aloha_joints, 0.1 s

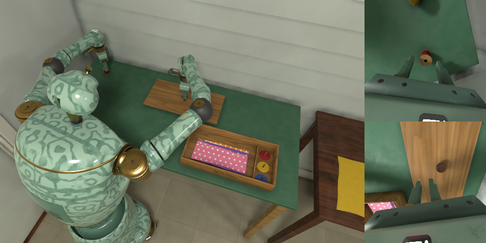R joints 121 28 -105 71 -108 104 -97, 640 -193 112, 0 0 -100, 96 27 0, 20. L joints 102 36 -78 49 119 -115 13, 680 370 61, 0 -1 -100, 60 80 0, 55. Torso joints 176. Base. Camera -149 -528 1035, 55 24 -80, 43 -90 3
[1.772, 0.629, -1.364, 0.847, 2.083, -2.000, 0.224, 0.50, 2.104, 0.483, -1.840, 1.245, -1.887, 1.809, -1.686, 0.18, 0.176, 0.000, 0.000, 0.000]

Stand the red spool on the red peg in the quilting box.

[1.742, 0.631, -1.360, 0.851, 2.053, -1.960, 0.204, 0.50, 2.103, 0.483, -1.840, 1.245, -1.887, 1.809, -1.686, 0.18, 0.176, 0.000, 0.000, 0.000]
